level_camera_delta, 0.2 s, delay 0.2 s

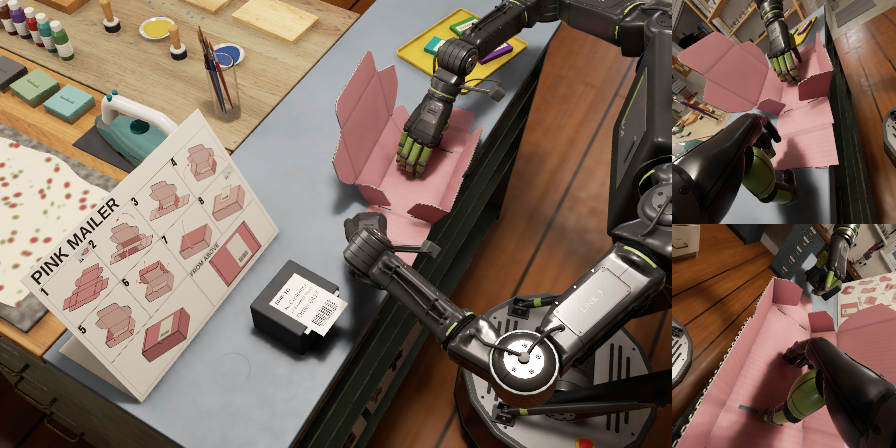R 186 1075 1014, -3 100 9, -53 6 -85, 80, tips 15 -1 125, 21 94 125, 4 94 125, -12 95 122, -28 96 107. L 64 1061 754, 1 99 13, -1 13 -99, 28, tips 16 -17 107, 16 -77 108, 6 -44 74, -10 -40 66, -21 -39 59. Base. Camera 1955, -1 79 61, 100 1 0

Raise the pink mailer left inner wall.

R504515504505500496498t500500500i502496501m500499500r500500500l500500500 L498507499500502501501t500500500i500500500m500500500r500500500l500500500 B500500500
